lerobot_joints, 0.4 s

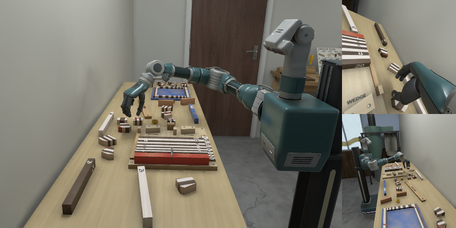R joints 103 67 -91 88 111 -59 -24, 597 -280 927, 9 8 -99, 74 67 12, 34, tips 15 22 124, 24 71 125, 6 72 125, -10 40 66, -21 39 60. Torso joints 517. Base. Camera 448 888 1316, -1 -95 -32, -100 0 3
{"j1.pos": 102.7, "j2.pos": 66.6, "j3.pos": -91.5, "j4.pos": 87.8, "j5.pos": 111.1, "j6.pos": -59.1, "j7.pos": -23.9, "grip.pos": 35, "thumb_x.pos": 15.1, "thumb_y.pos": 22.4, "thumb_z.pos": 124.2, "index_x.pos": 23.5, "index_y.pos": 71.3, "index_z.pos": 125.2, "middle_x.pos": 6.3, "middle_y.pos": 71.6, "middle_z.pos": 125.2, "ring_x.pos": -9.7, "ring_y.pos": 40.1, "ring_z.pos": 66.4, "little_x.pos": -21.4, "little_y.pos": 38.9, "little_z.pos": 59.8, "t1.pos": 516.7, "forward.pos": 0.0, "left.pos": 0.0, "turn_left.pos": 0.0}

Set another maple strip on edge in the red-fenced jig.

{"j1.pos": 104.1, "j2.pos": 55.2, "j3.pos": -96.1, "j4.pos": 67.3, "j5.pos": 98.1, "j6.pos": -59.1, "j7.pos": -5.0, "grip.pos": 36, "thumb_x.pos": 15.1, "thumb_y.pos": 22.7, "thumb_z.pos": 124.3, "index_x.pos": 23.5, "index_y.pos": 71.4, "index_z.pos": 125.2, "middle_x.pos": 6.3, "middle_y.pos": 71.7, "middle_z.pos": 125.1, "ring_x.pos": -9.7, "ring_y.pos": 40.8, "ring_z.pos": 65.9, "little_x.pos": -21.0, "little_y.pos": 39.0, "little_z.pos": 60.4, "t1.pos": 521.7, "forward.pos": 0.0, "left.pos": 0.0, "turn_left.pos": 0.0}
